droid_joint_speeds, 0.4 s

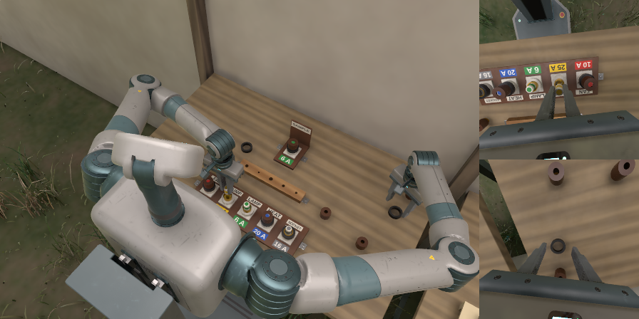R joints 71 49 -84 80 79 -80 56, 662 -396 64, -1 1 -100, 42 91 0, 65. L joints 70 36 -94 137 68 -91 103, 383 126 98, 0 -1 -100, -4 100 -1, 20. Torso joints 824. Base. Camera -150 -356 1292, 45 35 -82, 56 -83 -4

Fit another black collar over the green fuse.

[-0.03, -0.01, 0.01, -0.04, -0.01, 0.03, -0.03, 0.49, 0.00, 0.00, 0.00, 0.00, 0.00, 0.00, 0.00, 1.00, 0.000, 0.000, 0.000, 0.000]
